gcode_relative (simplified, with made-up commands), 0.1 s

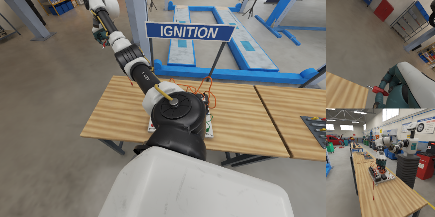R 569 -644 403, 9 -10 -99, 100 -1 9, 2, tips 18 33 107, 18 55 109, 6 45 63, -10 43 56, -22 42 51. Base. Head -73 55. Camera 14 -75 736, 17 -54 -82, -95 -30 0

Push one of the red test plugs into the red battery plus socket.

G91 G1 X2.7 Y8.1 Z-0.1 A-2.5 B0.8 C1.2 S0.0
